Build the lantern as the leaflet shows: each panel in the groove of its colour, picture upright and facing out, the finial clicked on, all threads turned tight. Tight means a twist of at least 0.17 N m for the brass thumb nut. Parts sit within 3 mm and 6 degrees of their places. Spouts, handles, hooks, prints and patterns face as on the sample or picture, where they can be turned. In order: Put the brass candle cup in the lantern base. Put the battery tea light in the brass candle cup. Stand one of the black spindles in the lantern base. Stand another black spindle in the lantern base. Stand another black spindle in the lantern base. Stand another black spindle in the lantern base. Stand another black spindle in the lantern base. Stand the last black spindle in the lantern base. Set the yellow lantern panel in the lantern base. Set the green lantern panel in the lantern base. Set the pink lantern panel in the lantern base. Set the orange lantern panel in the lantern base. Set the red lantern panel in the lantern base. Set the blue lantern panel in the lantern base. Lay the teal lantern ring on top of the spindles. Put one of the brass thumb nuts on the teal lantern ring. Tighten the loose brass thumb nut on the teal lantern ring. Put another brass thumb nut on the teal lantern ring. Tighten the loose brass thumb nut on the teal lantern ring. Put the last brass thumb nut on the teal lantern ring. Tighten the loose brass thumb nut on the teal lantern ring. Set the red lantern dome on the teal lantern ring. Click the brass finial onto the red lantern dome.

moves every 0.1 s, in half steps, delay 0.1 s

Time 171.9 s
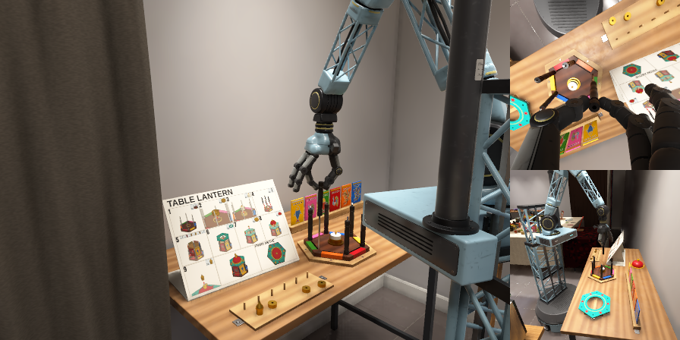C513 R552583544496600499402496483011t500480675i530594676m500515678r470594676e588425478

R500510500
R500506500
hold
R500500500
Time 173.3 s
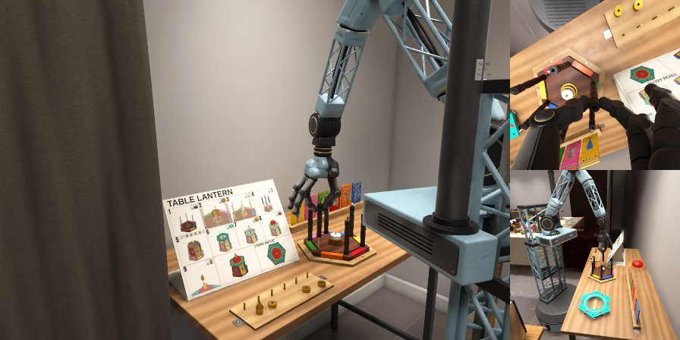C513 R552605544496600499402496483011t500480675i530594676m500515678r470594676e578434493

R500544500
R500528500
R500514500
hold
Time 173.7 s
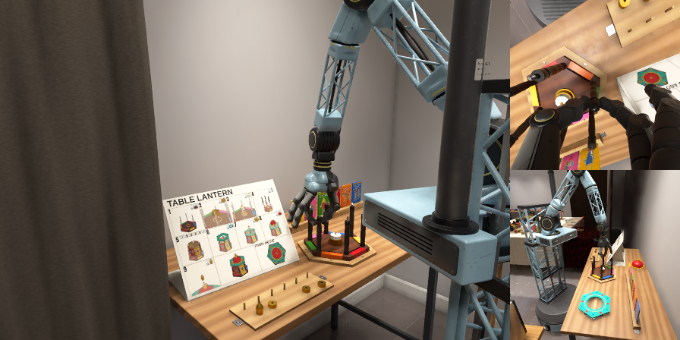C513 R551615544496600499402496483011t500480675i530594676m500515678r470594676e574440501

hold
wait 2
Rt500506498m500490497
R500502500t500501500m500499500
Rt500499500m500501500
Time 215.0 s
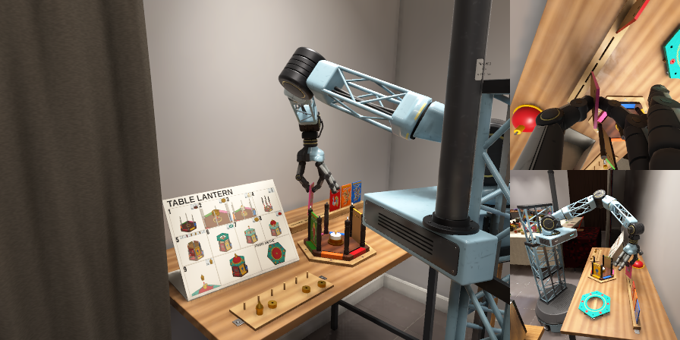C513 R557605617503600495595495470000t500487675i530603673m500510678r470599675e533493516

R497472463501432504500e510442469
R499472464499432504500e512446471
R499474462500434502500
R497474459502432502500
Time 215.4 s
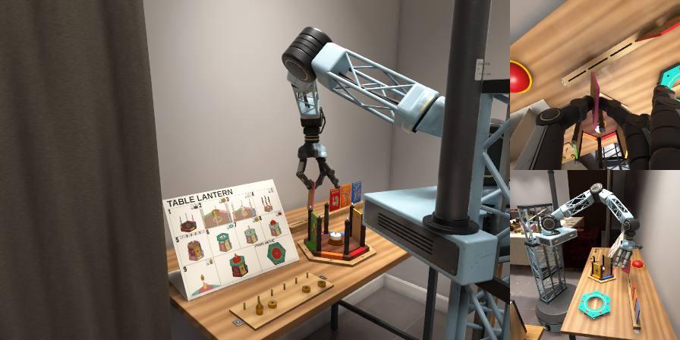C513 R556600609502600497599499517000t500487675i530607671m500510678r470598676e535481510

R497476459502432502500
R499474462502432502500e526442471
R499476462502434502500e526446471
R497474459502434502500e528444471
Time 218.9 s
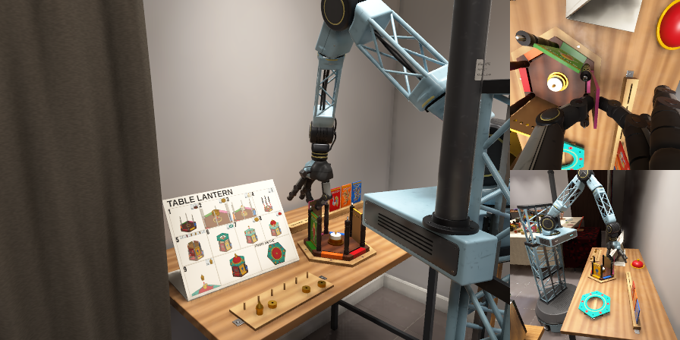C513 R554612578495600506436492576000t500487675i530608670m500510678r470597676e561450504

R514512486
R507508491502500500500
hold
hold
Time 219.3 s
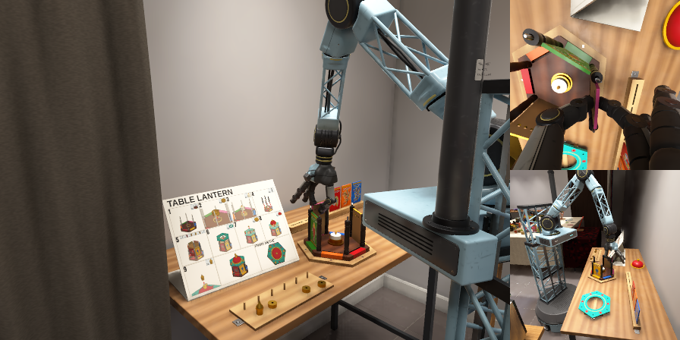C513 R557614575494599508436490576000t500487675i530608670m500510678r470597676e564449505

hold
hold
R500502500
R500504498
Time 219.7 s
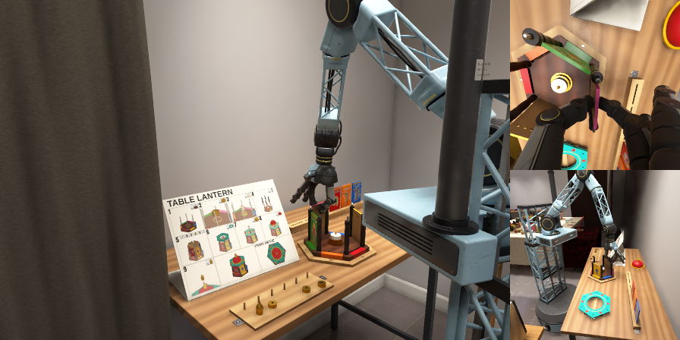C513 R557614575494599509436490576000t500487675i530608670m500510678r470597676e564448505

R500506498
R500506498
R500506500
R500508500
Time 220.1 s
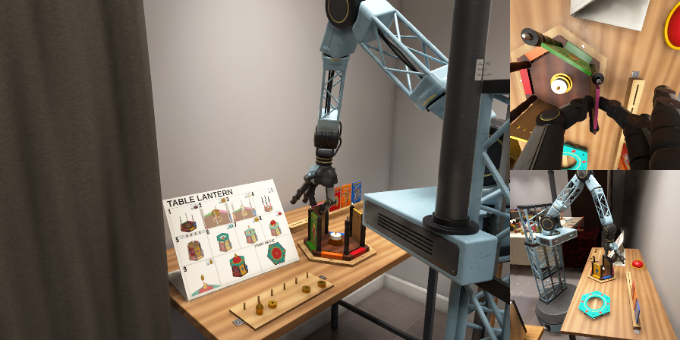C513 R557615574494599509436490576000t500487675i530608670m500510678r470597676e564449506

hold
R502502500
hold
hold
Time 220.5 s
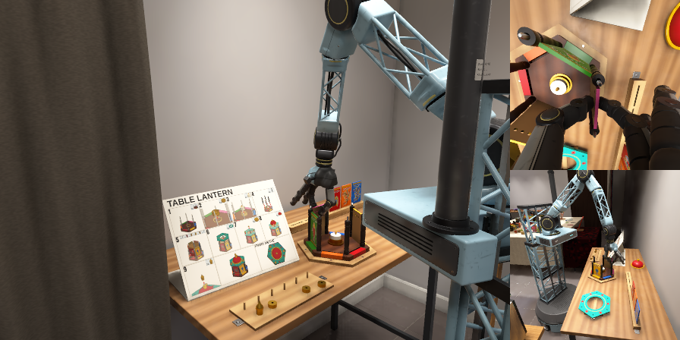C513 R557616575494599509436490576000t500487675i530608670m500510678r470597676e564450507

R500500500
Rt500508497m500488495r500499500
R500502500500504500500t500506497m500491496
R500506500500508500500t500505498m500493497r500499500
R500508500500510500500t500504499i500501499m500495498r500501499
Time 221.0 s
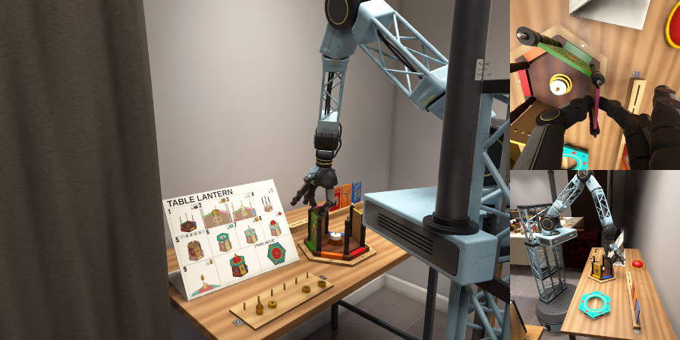C513 R557616575494599509437490577000t500487675i530608670m500510678r470596676e564450507

R500508500500508500500t500503499i500503498m500496499r500504498
R500508500500506500500t500502499i500505496m500497499r500508496
R500508500i500508494r500510495
Ri500508494r500510494
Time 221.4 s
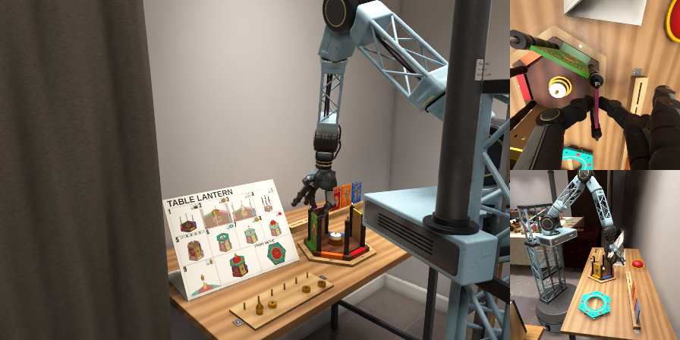C513 R557618575495599509442490580001t500487676i530609670m500511678r470601673e563451507

R500504498i500509494m500497499r500509495
Rt500501500i500508494r500507495
Ri500507495r500506496
Rm500497499r500504497
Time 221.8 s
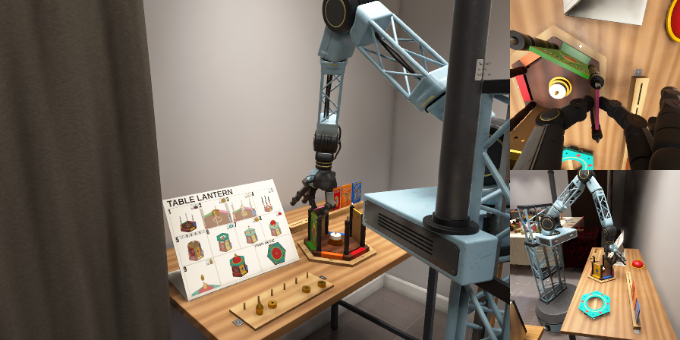C513 R557619574495599509442490580001t500487675i530616664m500512678r470611667e563451507

Ri500502498r500504497
Ri500502498m500498499
Rt500501500i500502498m500499500r500501500
Rt500501500i500502498m500499500r500498501
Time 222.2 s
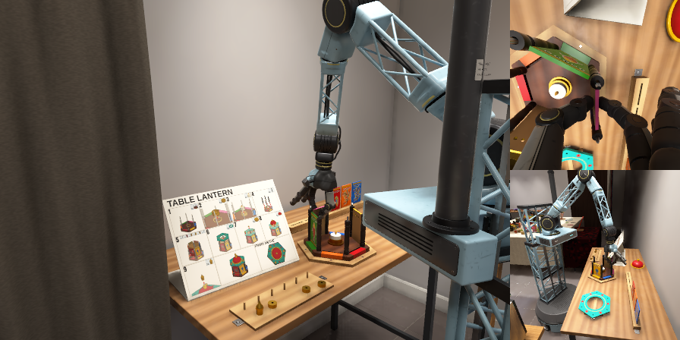C513 R557619574495599509441490580002t500487676i530616665m500512678r470616664e563451507

Rt500499500m500501500
hold
Rt500498500m500501500
Rt500498500m500502500
Rt500495500m500505500r500501500
Rt500492500i500506495m500508500r500506496
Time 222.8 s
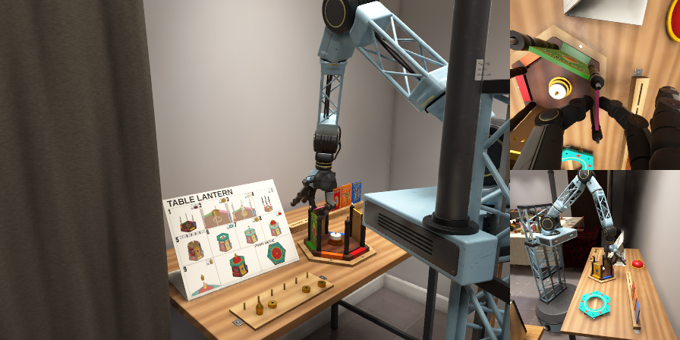C513 R557619574495599509441490580005t500485676i530613667m500513679r470613665e563451508

Rt500492500i500509492r500508494
Rr500508494
Ri500509492r500506495
Rr500504497
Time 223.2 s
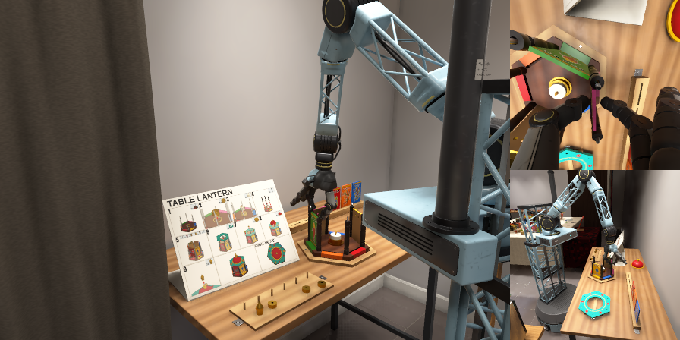C513 R557619574495599509441490580020t500477676i530615665m500521679r470621660e563451508

Ri500508494
Ri500507494r500503497
Ri500507493r500502498
Ri500503497r500502498
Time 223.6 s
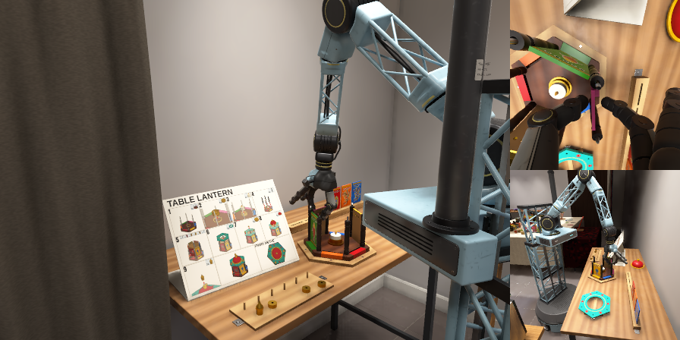C513 R557619574495599509441490580022t500476676i530621660m500521679r470623658e563451508

Rr500503497
hold
R502498502498496500500
R502496502498492500500t500502500m500497500r500502498
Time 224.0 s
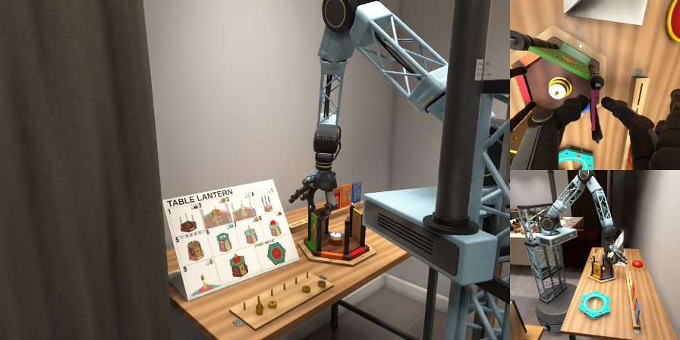C513 R557619574495599509441490580022t500476676i530624657m500521679r470623659e563451508

R502494502498490502500t500505500m500494500
R500494500498492502500
R500496500498494500500t500505500m500494499
Rt500505500m500494499
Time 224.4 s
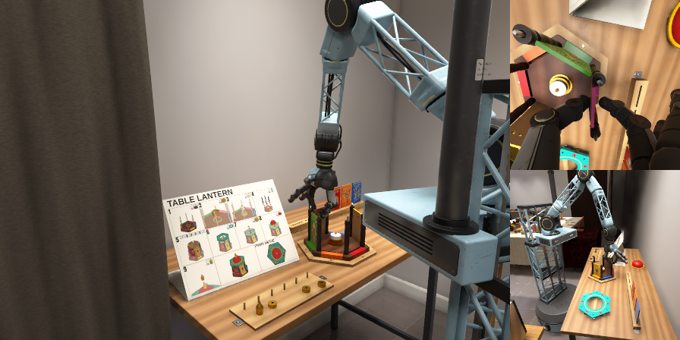C513 R557618575494600507437491577013t500480676i530624657m500516679r470622660e564451508

Rt500505500m500494500
Rt500505500m500495500
Rt500505500m500495500
Rt500501499m500498499
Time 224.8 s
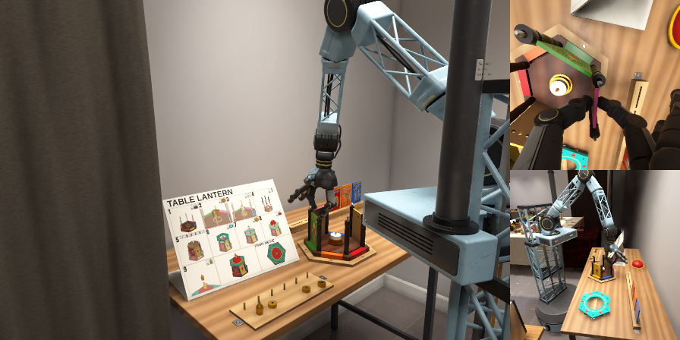C513 R557618575494600507436491576003t500485676i530624657m500511679r470622660e564451508

R500496500t500503498i500498502m500493497r500502498
R500492500t500506497i500494505m500489495r500498501
R500490500t500509497i500493506m500486494r500494505
R500490500i500492506m500487494r500492506
Ri500492506r500494505
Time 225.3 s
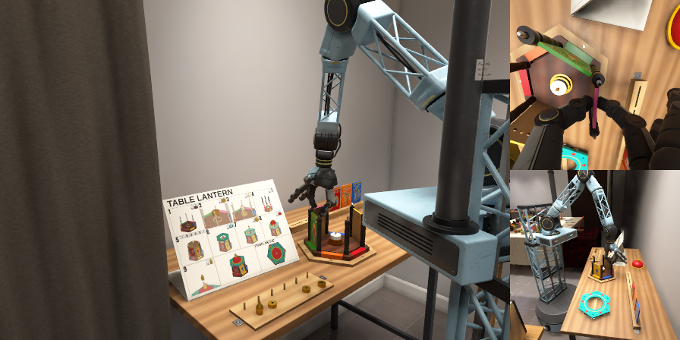C513 R557617575494600507436491576000t500486676i530620661m500509678r470617664e564450507

Ri500492506r500495503
R500498500i500492505r500498501
Ri500492505r500498501
Rt500508496i500492505r500495503
